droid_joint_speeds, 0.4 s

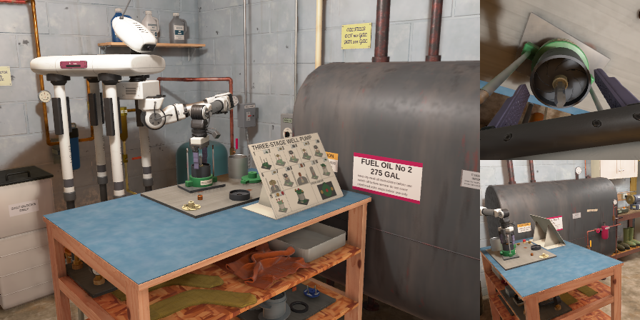R joints -36 99 85 133 80 87 84, 534 -183 119, 0 0 -100, -3 -100 0, 96. Torso joints 673. Base. Camera 1122 -1962 542, -22 95 -21, 97 22 -1

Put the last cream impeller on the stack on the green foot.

[0.25, 0.19, -0.29, -0.30, -0.34, 0.17, -0.04, 0.13, 0.000, 0.000, 0.000, 0.000]
